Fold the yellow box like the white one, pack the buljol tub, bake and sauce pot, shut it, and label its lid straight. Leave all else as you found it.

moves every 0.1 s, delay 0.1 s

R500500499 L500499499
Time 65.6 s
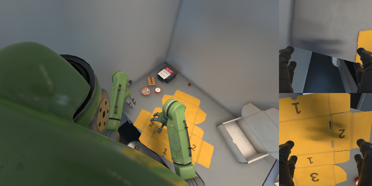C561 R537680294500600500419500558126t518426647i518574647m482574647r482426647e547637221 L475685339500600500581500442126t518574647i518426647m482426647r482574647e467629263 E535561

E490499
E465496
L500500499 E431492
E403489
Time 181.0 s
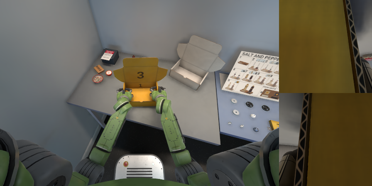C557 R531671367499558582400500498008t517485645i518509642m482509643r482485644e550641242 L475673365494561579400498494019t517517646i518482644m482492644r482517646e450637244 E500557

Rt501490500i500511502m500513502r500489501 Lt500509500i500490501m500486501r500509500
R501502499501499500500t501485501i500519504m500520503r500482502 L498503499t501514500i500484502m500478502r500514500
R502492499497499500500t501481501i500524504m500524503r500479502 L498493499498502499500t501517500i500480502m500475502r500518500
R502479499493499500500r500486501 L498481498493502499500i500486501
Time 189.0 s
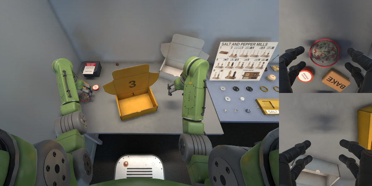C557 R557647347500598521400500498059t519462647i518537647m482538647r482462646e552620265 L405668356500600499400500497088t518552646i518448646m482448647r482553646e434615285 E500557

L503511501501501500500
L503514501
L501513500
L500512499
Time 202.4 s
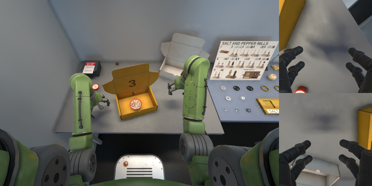C557 R557645347500598521400500498059t519462647i518537647m482538647r482462646e552618265 L440661325501600500432501426094t518555646i518445647m482445647r482555646e450615251 E500557

hold
hold
L497501501500500501500
L493504505499500503500
L490506508499500504500
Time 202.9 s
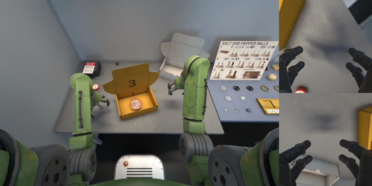C557 R557645348500598521400500498059t519462647i518537647m482538647r482462646e552618265 L439661326500600500432500426094t518555646i518445647m482445647r482555646e450615251 E500557

L488508510499500505500
L481506514499496507500
L475504517499492509500
L471502520499488509500
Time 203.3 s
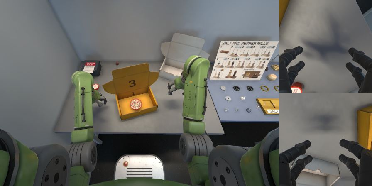C557 R557645347500598521400500498059t519462647i518537647m482538647r482462646e552618265 L432664331492600497436492424094t518555646i518445647m482445646r482555646e449617257 E500557

L470500522500486509500
L474498523502484506500
L478498523504483502500
L481498523504482499500
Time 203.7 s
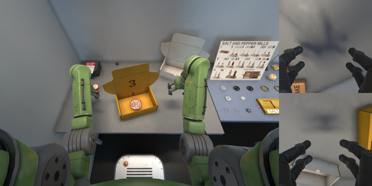C557 R557645347500598521400500498059t519462647i518537647m482538647r482462646e552618265 L420665341483598494455487412094t518555646i518445647m482445646r482555646e446616269 E500557

L482497523504481498500
L483497524505481498500
L483498524505482499500
L486499521504482499500
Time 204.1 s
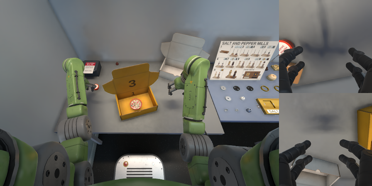C557 R557645347500598521400500498059t519462647i518537647m482538647r482462646e552618265 L412664352487599495481493402094t518555646i518445647m482445646r482555646e441612280 E500557

L489499517503482499500
L491499516503482499500
L491500515503481499500
L490500515502481499500
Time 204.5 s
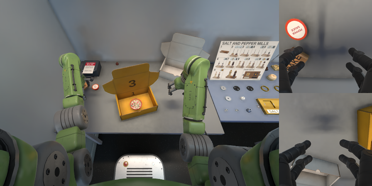C557 R557645347500598521400500498059t519462647i518537647m482538647r482462646e552618265 L407664360490599496509497400094t518555646i518445647m482445646r482555646e437607288 E500557

L490500516502482499500
L491500516503482498500
L492500515503482498500
L491499515502481499500
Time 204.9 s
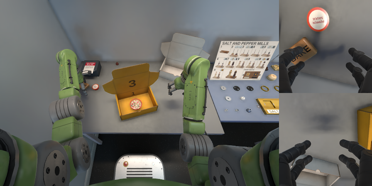C557 R557645347500598521400500498059t519462647i518537647m482538647r482462646e552618265 L403665367494600496536498407094t518555646i518445647m482445646r482555646e433603296 E500557

Re500499501 L491499516502481499500e490492518
L491500516502482499500e490491517
L491500515502482499500
L491499516503482499500
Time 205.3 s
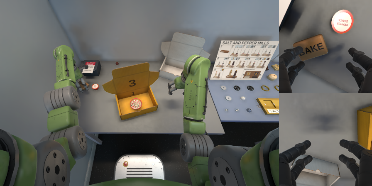C557 R557644347500598521400500498059t519462647i518537647m482538647r482462646e552617264 L399664375497600497561499421094t518555646i518445647m482445646r482555646e429597303 E500557

L491500515503482499500
L492500513502483499500
L493499511502486499500
L496499507502491499500
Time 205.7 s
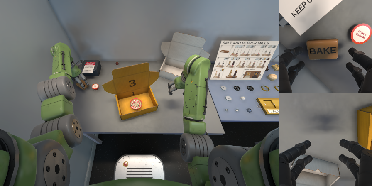C557 R557644347500598521400500498059t519462647i518537647m482538647r482462646e552617264 L395665381500600499579499439094t518555646i518445647m482445646r482555646e425591310 E500557

L499499502501497500500
hold
hold
hold
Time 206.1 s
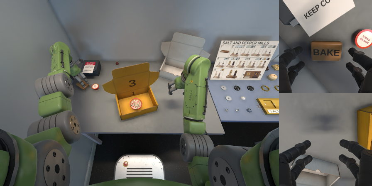C557 R557644347500598521400500498059t519462647i518537647m482538647r482462646e552617264 L394665383500600500583500444094t518555646i518445647m482445646r482555646e423589312 E500557

hold
L501507497
L502515495
L502517496
L501514498
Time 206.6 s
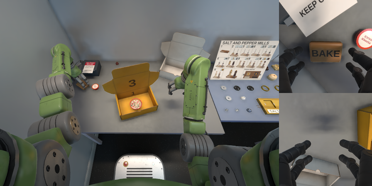C557 R557644347500598521400500498059t519462647i518537647m482538647r482462646e552617264 L395668382500600500582500443094t518555646i518445647m482445646r482555646e423591312 E500557

L501512499
L501512498
L501507499
hold
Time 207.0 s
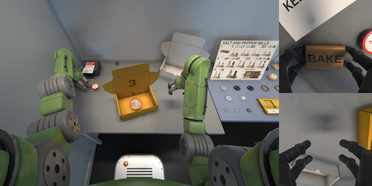C557 R557644347500598521400500498059t519462647i518537647m482538647r482462646e552617264 L395675382500600500582500443094t518555646i518445647m482445646r482555646e423593312 E500557

hold
hold
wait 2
L499499498500499500500t500490500i500505500m500505500r500495500
L497499498500498500500e498500500
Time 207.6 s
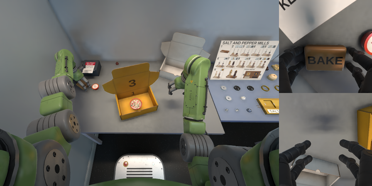C557 R557644347500598521400500498059t519462647i518537647m482538647r482462646e552617264 L395675382500600500582500443094t518555646i518445647m482445646r482555646e423593313 E500557

Lt500493500i500505500m500505500r500495500e499501500
Lt500504500i500505500m500505500r500494500
L501498499t500506500i500501500m500501500r500494500
Lr500495500
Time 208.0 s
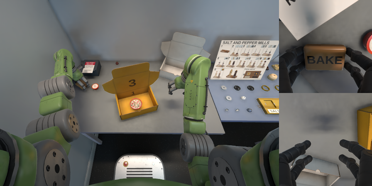C557 R557644347500598521400500498059t519462647i518537647m482538647r482462646e552616264 L394675382500600500583500445083t518548646i518449646m482450646r482549646e423593313 E500557

Lt500498500i500505500m500505500r500495500
Lt500492500i500511500m500511500r500490500
Lt500491501i500514500m500514500r500488500
Li500512500
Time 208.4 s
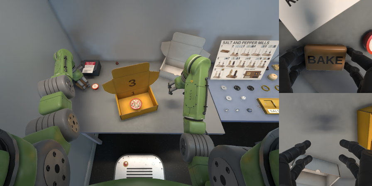C557 R557644347500598521400500498059t519462647i518537647m482538647r482462646e552616264 L394675382500600500583500445082t518549646i518451646m482451646r482548646e422593313 E500557

Lr500487500
hold
Lm500511500
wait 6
L501493498e501503497
L501485498e502504495
